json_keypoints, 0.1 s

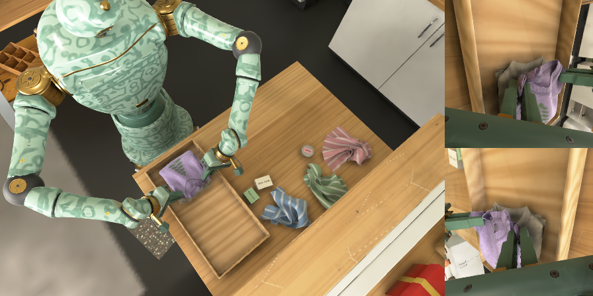R 597 -99 60, 3 66 -75, 21 -74 -64, 7. L 600 23 54, 4 -64 -77, -21 -75 62, 7. Base. Camera 829 -69 1011, -28 20 -94, 61 79 -1
{"right": {"points": [593.8, -178.1, 149.9, 594.5, -89.3, 68.0, 600.2, -109.1, 51.0]}, "left": {"points": [594.8, 99.8, 145.8, 596.8, 12.4, 62.5, 602.5, 33.1, 45.4]}, "base": [0.0, 0.0, 0.000]}

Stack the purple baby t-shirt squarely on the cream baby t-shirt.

{"right": {"points": [599.4, -176.3, 147.3, 596.8, -90.0, 63.0, 601.5, -109.2, 47.0]}, "left": {"points": [600.1, 99.0, 143.2, 599.4, 14.1, 57.3, 604.1, 34.1, 41.5]}, "base": [0.0, -0.1, 0.000]}
